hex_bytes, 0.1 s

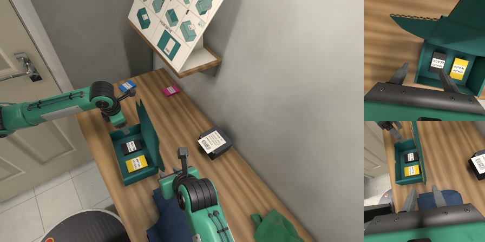R 34 600 214, -28 80 53, 90 2 43, 38. L -165 674 445, 17 98 12, 50 2 -87, 75. Base. Camera 803, 10 81 58, 99 -13 0

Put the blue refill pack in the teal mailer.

800800800800800800A8482768981682284979E522800800800
